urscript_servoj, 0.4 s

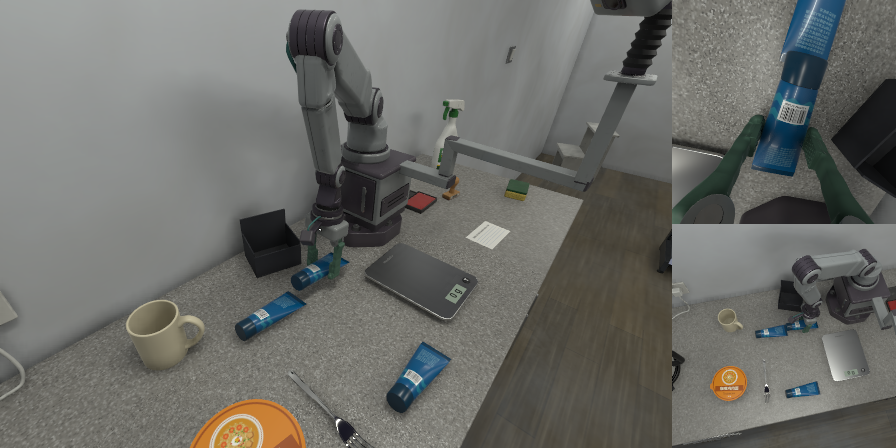R joints -20 55 146 4 -27 16, 252 82 48, 10 0 -100, 1 -100 0, 48. Camera 682 477 539, -64 -54 -54, -65 76 2
servoj([-0.3429, 0.9648, 2.5485, 0.0723, -0.4635, 0.2712])
rq_move(133)

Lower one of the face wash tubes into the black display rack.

servoj([-0.3203, 0.7512, 2.4676, 0.0023, -0.0003, 0.1947])
rq_move(158)
